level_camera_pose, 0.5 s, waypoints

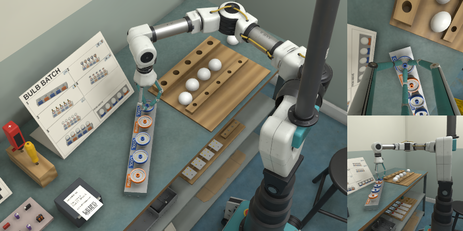R -106 1407 1151, 0 100 0, 63 0 -77, 19, tips 0 -16 199, 13 8 199, -15 9 199. Base. Camera 1488, 0 79 61, 100 0 0
R473852538500600500563500423019t500500500i500500500m500500500 B500500500

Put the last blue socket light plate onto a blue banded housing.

R473848538500600500563500423014t500503499i496497498m505497498
